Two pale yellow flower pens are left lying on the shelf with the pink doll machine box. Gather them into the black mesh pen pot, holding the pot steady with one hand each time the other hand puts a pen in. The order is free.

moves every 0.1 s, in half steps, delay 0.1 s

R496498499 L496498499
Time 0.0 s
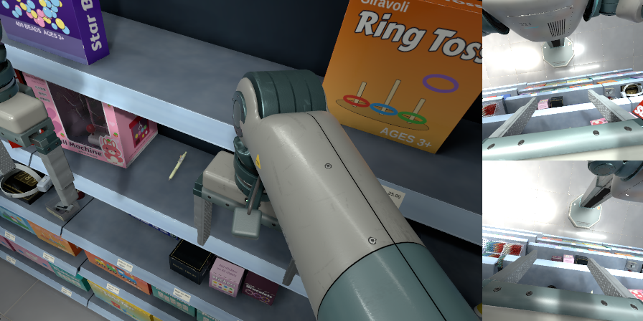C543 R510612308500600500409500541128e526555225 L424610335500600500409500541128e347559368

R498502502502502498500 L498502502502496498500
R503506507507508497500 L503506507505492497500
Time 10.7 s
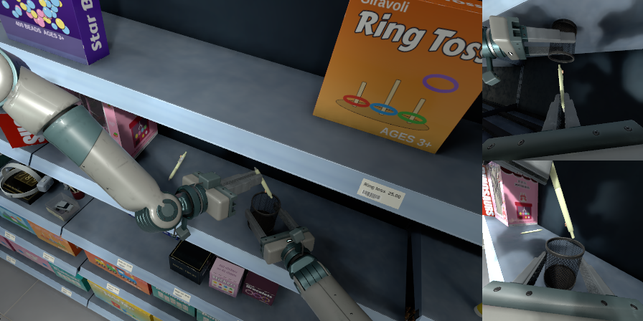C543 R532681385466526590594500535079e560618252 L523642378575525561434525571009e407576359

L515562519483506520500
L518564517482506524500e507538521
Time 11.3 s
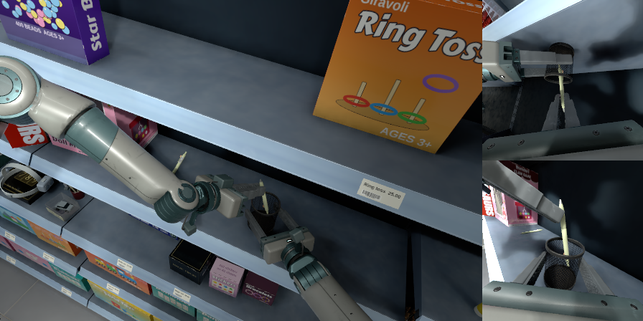C543 R532681385466526590594500535079e560618251 L528659382571547553432522570009e408585364

L509522505490504511500e512520504
Le507520507
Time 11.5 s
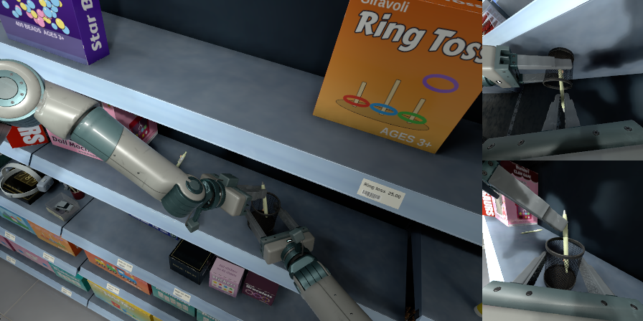C543 R532681385466526590594500535079e560618251 L530661383569552550433522571009e409586364

L500502502498500502533
L496498499
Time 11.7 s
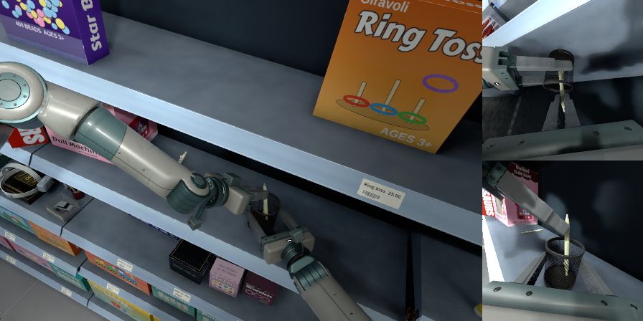C543 R532681385466526590594500535079e560618251 L530663384568554549433522570014e409587364

hold
hold
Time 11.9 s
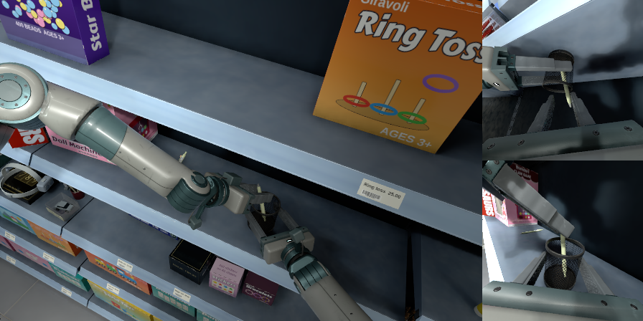C543 R532681385466526590594500535079e560618251 L530663384568554549432522570042e409587364

hold
L486494496
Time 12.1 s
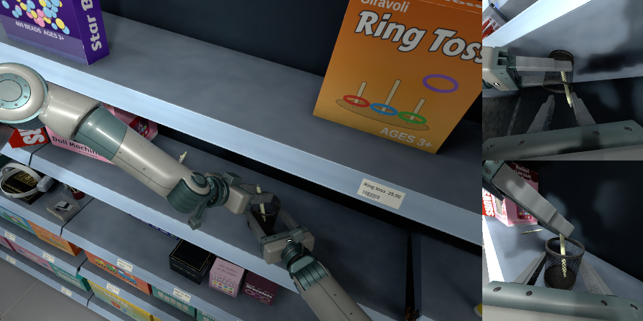C543 R532681385466526590594500535079e560618251 L530662384568554549432522570042e409587364

L475490494
L457482491496496497500
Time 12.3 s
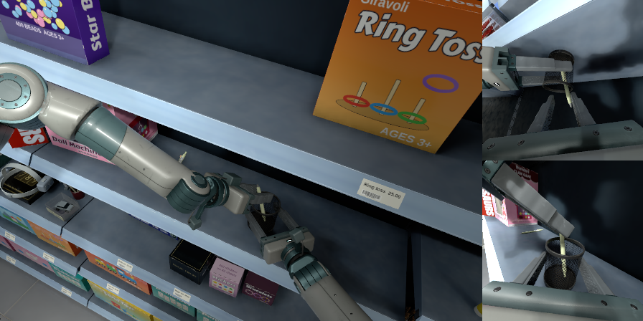C543 R532681385466526590594500535079e560618251 L530662383568554549432522570042e408586365

L441478489493492495500
L422476492478476484500
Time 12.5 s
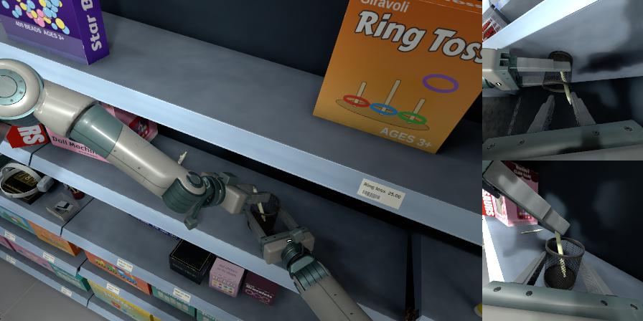C543 R532681385466526590594500535079e560618251 L526661383568554549432523569042e404584366

L411474498464460472500
L405476512448442459500
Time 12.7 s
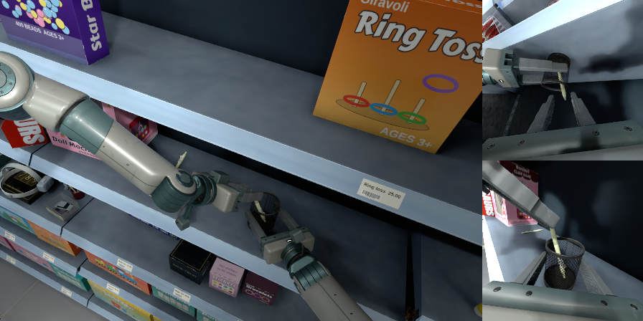C543 R532681385466526590594500535079e560618251 L520659382567554550428531563042e399584370

L405482524439428450500e443534554
L410492535434418443500e451548553
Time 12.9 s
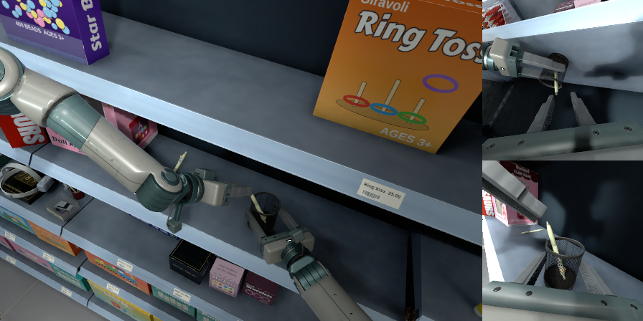C543 R532681385466526590594500535079e560618251 L512657383565554553424548543042e393586375

L417502542433412439500e462560551
L420514546431408437500e466574551
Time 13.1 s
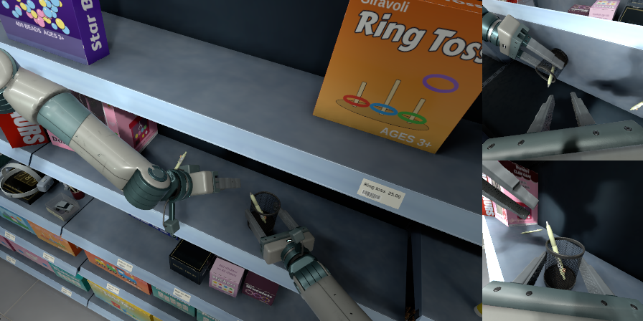C543 R532681385466526590594500535079e560618251 L504656386560555558427567513042e389590379

L421524550433406437500e468580548
L421532554435406435500e469588546
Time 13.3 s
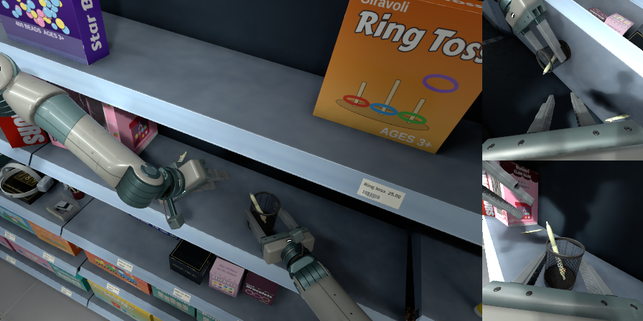C543 R532681385466526590594500535079e560618251 L498658390554556562442579479042e386597384

L418538556437404434500e467588541
L416542556440404432500
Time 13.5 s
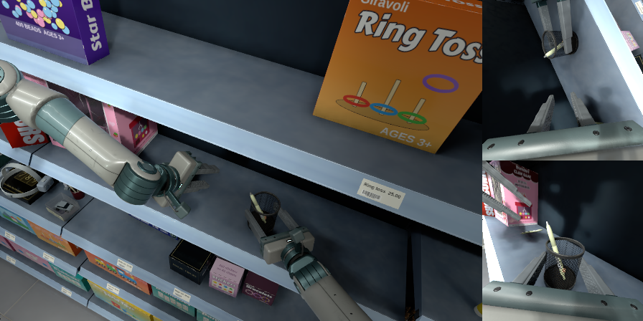C543 R532681385466526590594500535079e560618251 L491661395547559565467580451042e383604387

L414544556444402433500
L414546556448400431500
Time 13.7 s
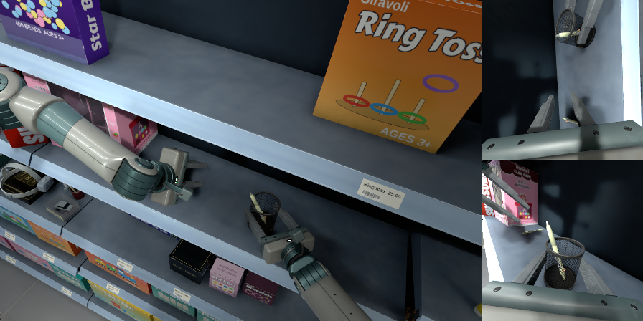C543 R532681385466526590594500535079e560618251 L484664400541563567500573432042e379612391

L416546556452398432500
L419546552456400430500
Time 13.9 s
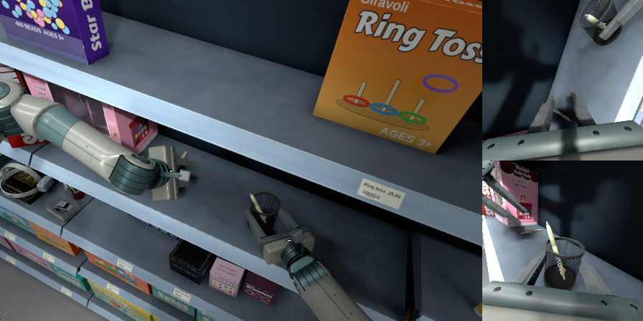C543 R532681385466526590594500535079e560618251 L477668405533566567534558426042e375620393

L422542549460402433500
L431538540465410438500e466578511
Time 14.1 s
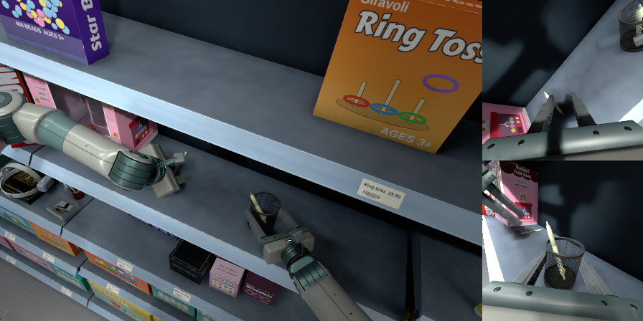C543 R532681385466526590594500535079e560618251 L470672409527569567565538435042e372628395

L440532533472422445500e475564506
L456524523480440458500
